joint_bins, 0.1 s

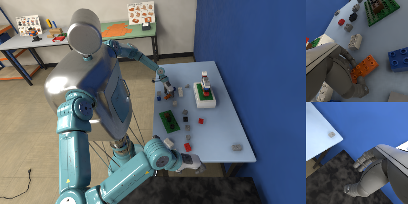R joints 25 67 -14 119 59 -74 25, 454 -360 289, 0 0 -100, 99 15 0, 48, tips 15 15 125, 21 78 125, 4 78 125. L joints 18 63 -52 84 100 -27 -57, 379 364 3, 0 0 -100, -69 73 0, 15, tips 18 -24 107, 18 -66 108, 6 -43 69. Torso joints 395. Base. Camera 402 -613 926, -12 70 -70, 99 6 -11

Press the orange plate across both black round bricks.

128 128 128 128 128 128 128 128 128 128 128 128 128 128 128 128 128 130 131 124 135 117 132 146 2 128 128 128 128 128 128 128 128 127 128 128 128 128
